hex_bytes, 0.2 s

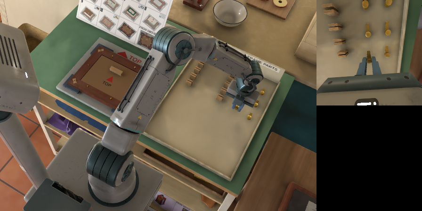R 360 1273 781, 0 100 0, 86 0 -50, 14. Base. Camera 1319, 3 85 52, 100 -4 0

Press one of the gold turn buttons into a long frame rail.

7846C166C800800800FFE800800800
